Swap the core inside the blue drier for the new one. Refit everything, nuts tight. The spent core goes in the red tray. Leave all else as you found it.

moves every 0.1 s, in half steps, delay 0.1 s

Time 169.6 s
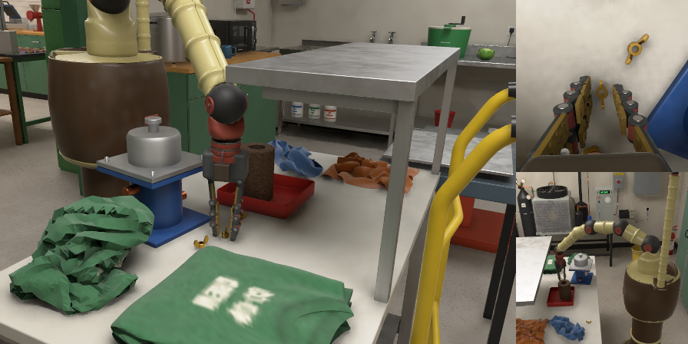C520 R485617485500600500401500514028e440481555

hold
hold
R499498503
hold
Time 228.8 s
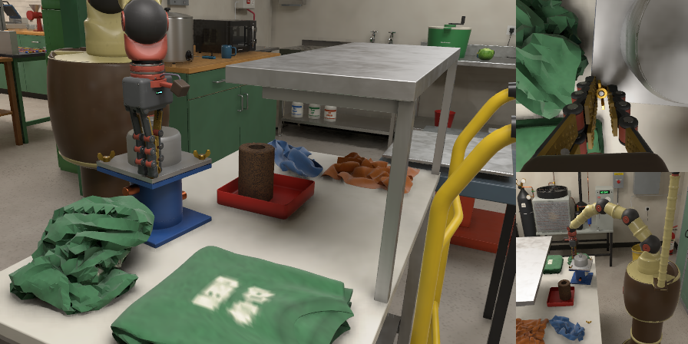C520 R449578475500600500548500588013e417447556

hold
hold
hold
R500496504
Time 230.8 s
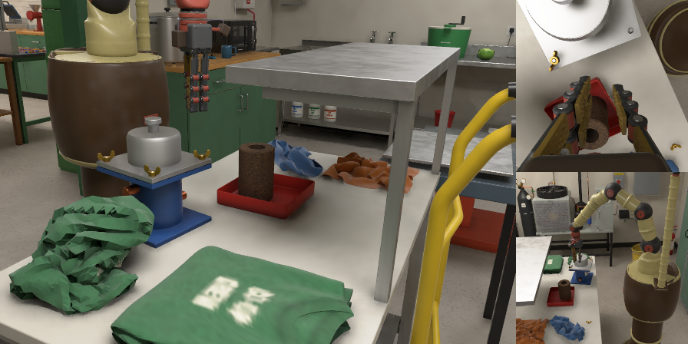C520 R465556530500600499438501578029e420413592

R535546623502436499500
R534548621502436499500
R533550620502436499500
R533552620502436499500
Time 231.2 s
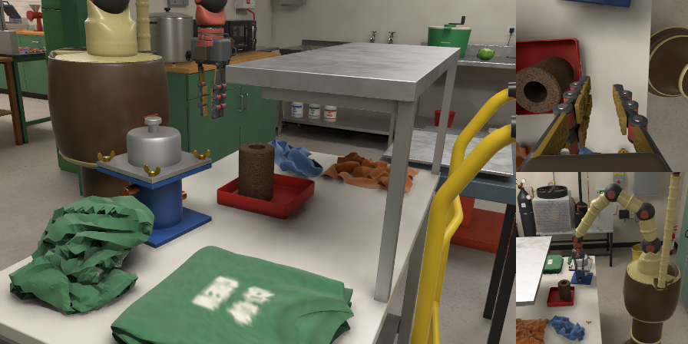C520 R473566556500600499409500542029e427413601

R535554619503436498500
R534556617503436498500
R533558615502436499500
R533558615502436499500
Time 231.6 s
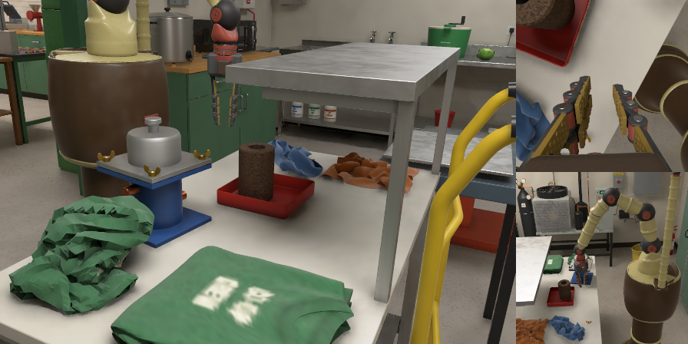C520 R479575577500600499400500503029e436417610

R533560615502436499500
R533560615503436498500
R530562614503434498500
R529560608502438499500
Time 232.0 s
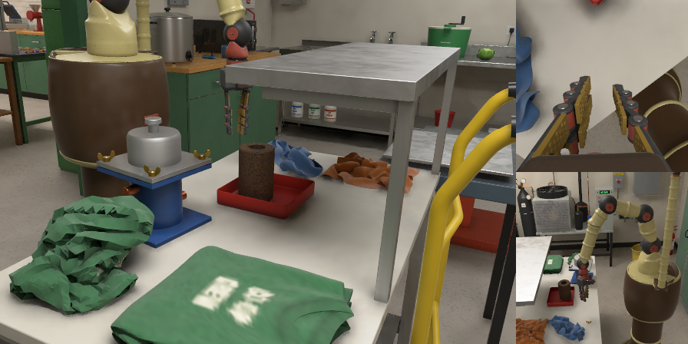C520 R487590604499600499412499453029e448424620

R528556599502442499500
R523546582503452498500
R517534560503466498500
R508520537503480498500
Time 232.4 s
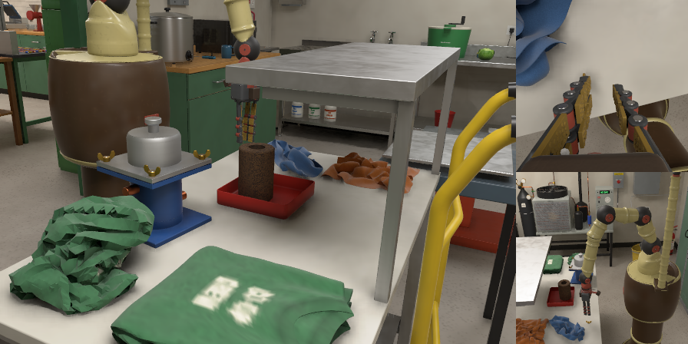C520 R492601623499600499435498424029e458433632

hold
R499500503501498497500
hold
hold
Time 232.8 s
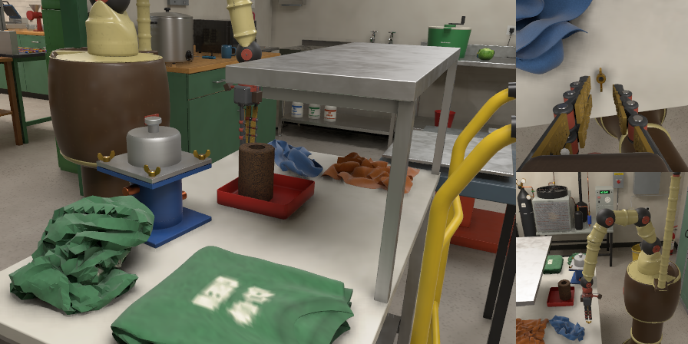C520 R494604629500600500445500416029e460436634

hold
hold
hold
R496498498
Re515506494
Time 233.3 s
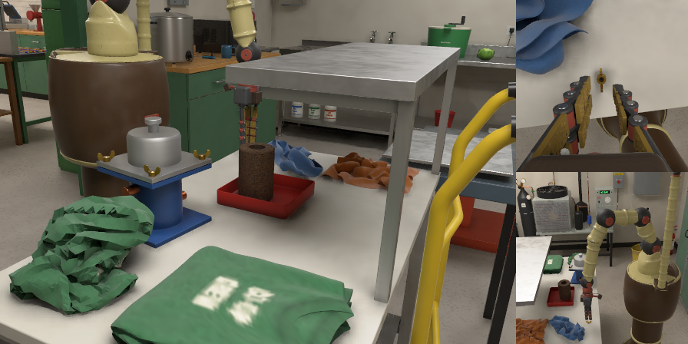C520 R494605629500600500445500416029e460436634

R496498498
hold
R497498499
R497500499
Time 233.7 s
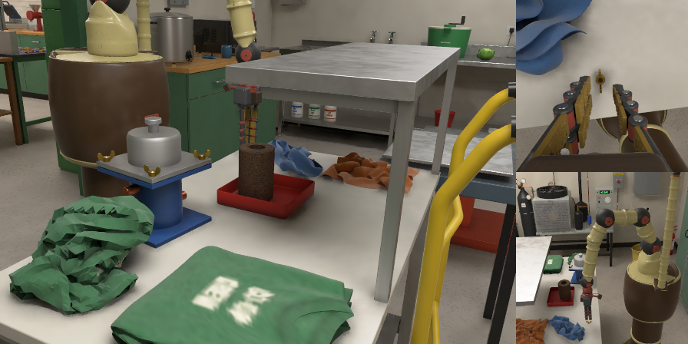C520 R494605629500600500445500416029e461436634

R500520500
R503544501
R503554501
R502548499
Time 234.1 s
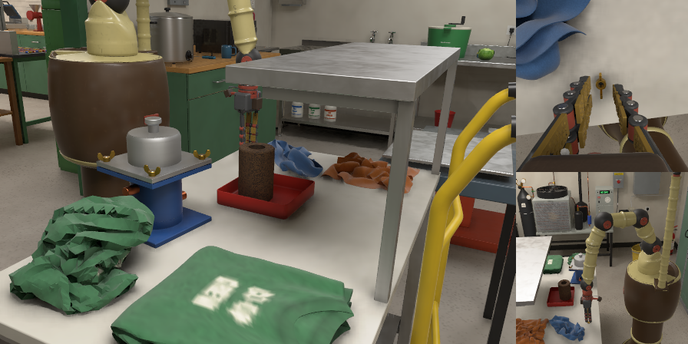C520 R495611629500600500445500416029e464440634

R499526498
hold
hold
R496496500500500500472
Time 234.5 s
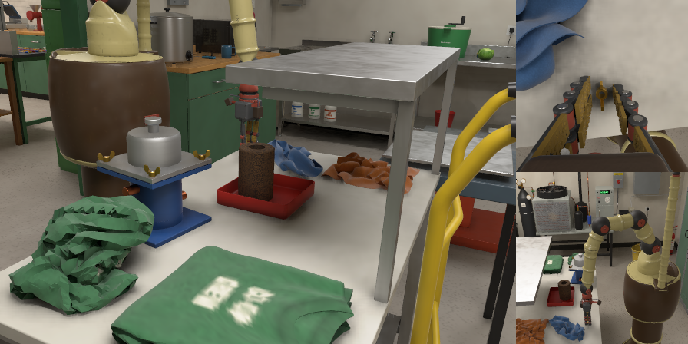C520 R495617629500600500445500416029e467446633

hold
R500500500
hold
hold
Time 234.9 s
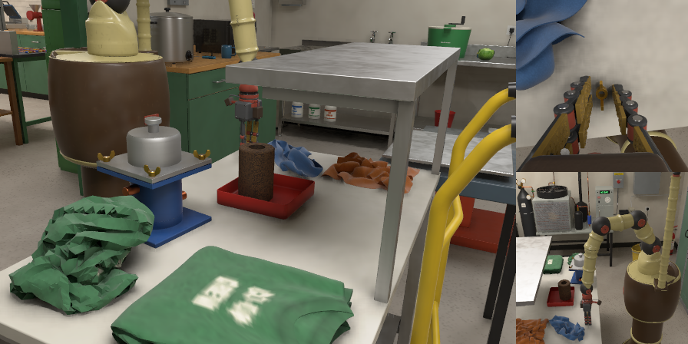C520 R495617629500600500445500416025e467446633

hold
hold
hold
hold
